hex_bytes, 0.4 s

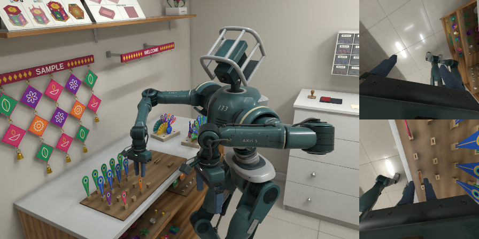R -214 747 1181, -3 100 -8, -87 1 49, 24. L 71 551 725, 0 100 0, -36 0 93, 110. Base. Camera 1632, -1 37 93, 100 3 0

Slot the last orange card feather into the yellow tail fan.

7E38099547E08167FEC72800800800800800800000800800800
